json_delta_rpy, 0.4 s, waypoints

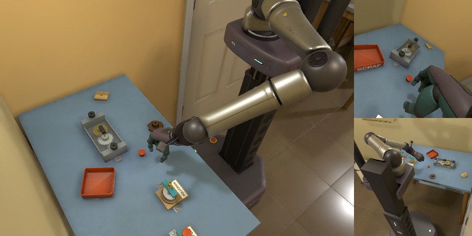R 525 49 93, 18 1 -98, 9 -100 0, 26, tips 15 18 124, 15 76 126, 6 44 74, -10 40 66, -21 40 60. Base. Camera 834 506 899, -43 -51 -74, -80 59 6

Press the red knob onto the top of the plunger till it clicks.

{"arm": {"position": {"x": 12.3, "y": -76.1, "z": -19.2}, "rotation": {"roll": -1.0, "pitch": 10.0, "yaw": 0.4}, "thumb": {"thumb_x": 0.1, "thumb_y": -0.2, "thumb_z": 0.0}, "index": {"index_x": -0.1, "index_y": 0.1, "index_z": 0.0}, "middle": {"middle_x": 0.2, "middle_y": -0.4, "middle_z": -0.3}, "ring": {"ring_x": -0.1, "ring_y": 0.5, "ring_z": -0.6}, "little": {"little_x": 0.3, "little_y": 0.0, "little_z": -0.3}}, "base": {"forward": -0.2, "left": 0.0, "turn_left": 0.0}}
